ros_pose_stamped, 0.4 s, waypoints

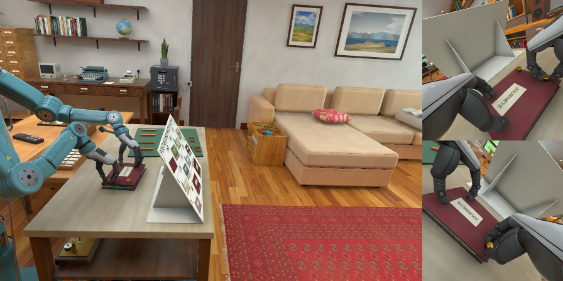R 444 -104 840, 0 0 -100, 87 -50 0, 8, tips 12 36 124, 25 58 125, 4 59 126. L 551 -7 842, -21 -27 -94, -67 74 -7, 56, tips 19 -13 124, 21 -83 125, 5 -83 125. Base. Camera 293 -1109 1388, 49 79 -36, 86 -51 6
right_pose: {position: {x: 0.4442, y: -0.1035, z: 0.8403}, orientation: {x: 0.865, y: 0.502, z: 0.000, w: 0.001}}
right_gripper: {position: 0.0079}
right_thumb: {thumb_x: 0.0119, thumb_y: 0.0359, thumb_z: 0.1235}
right_index: {index_x: 0.0248, index_y: 0.0582, index_z: 0.1250}
right_middle: {middle_x: 0.0041, middle_y: 0.0594, middle_z: 0.1256}
left_pose: {position: {x: 0.5515, y: -0.0074, z: 0.8416}, orientation: {x: 0.346, y: -0.922, z: 0.092, w: 0.149}}
left_gripper: {position: 0.0558}
left_thumb: {thumb_x: 0.0187, thumb_y: -0.0126, thumb_z: 0.1240}
left_index: {index_x: 0.0212, index_y: -0.0834, index_z: 0.1255}
left_middle: {middle_x: 0.0052, middle_y: -0.0834, middle_z: 0.1251}
base: {forward: 0.0000, left: 0.0000, turn_left: 0.000}

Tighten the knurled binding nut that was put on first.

right_pose: {position: {x: 0.4446, y: -0.1042, z: 0.8407}, orientation: {x: 0.864, y: 0.504, z: -0.002, w: 0.001}}
right_gripper: {position: 0.0136}
right_thumb: {thumb_x: 0.0103, thumb_y: 0.0324, thumb_z: 0.1229}
right_index: {index_x: 0.0247, index_y: 0.0600, index_z: 0.1239}
right_middle: {middle_x: 0.0056, middle_y: 0.0639, middle_z: 0.1258}
left_pose: {position: {x: 0.5502, y: -0.0051, z: 0.8354}, orientation: {x: 0.346, y: -0.922, z: 0.088, w: 0.150}}
left_gripper: {position: 0.0586}
left_thumb: {thumb_x: 0.0153, thumb_y: -0.0100, thumb_z: 0.1241}
left_index: {index_x: 0.0211, index_y: -0.0836, index_z: 0.1255}
left_middle: {middle_x: 0.0045, middle_y: -0.0833, middle_z: 0.1249}
base: {forward: -0.0001, left: -0.0001, turn_left: 0.000}
